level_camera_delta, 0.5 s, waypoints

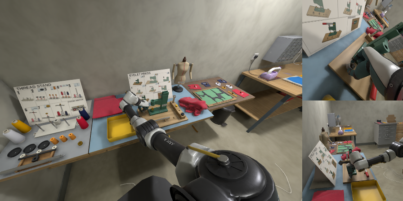R -57 628 606, 0 100 0, 83 0 56, 10, tips 15 29 124, 15 62 125, 7 45 62, -10 42 56, -22 42 51. Base. Head -35 39. Camera 676, 1 65 76, 100 -1 0

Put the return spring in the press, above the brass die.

R527381497500434501490t501513497i502487496m500500500r500500500l501499500 B500500500
